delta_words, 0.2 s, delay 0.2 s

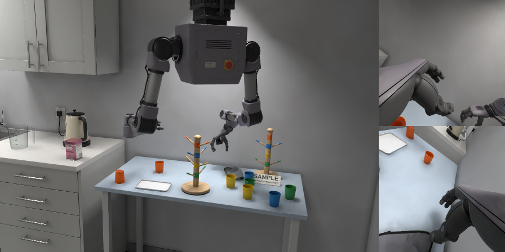R 217 619 2086, 13 99 -6, -91 15 39, 71, tips 15 4 124, 24 89 125, 5 90 126, -11 40 66, -27 38 59. L -163 449 1971, 92 17 34, 31 16 -93, 63, tips 15 -8 124, 24 -86 125, 5 -87 125, -11 -40 66, -27 -37 59. Base. Camera 1568, 1 22 98, 100 -3 0

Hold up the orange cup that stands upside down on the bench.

R right 0 open 1t500500500i500500500m500500500r500500500l500500500 L left 36 down 50 near 22 tipnear 10 ccw 3 tipleft 12t500500500i500500500m500500500r500500500l500500499 B500500500
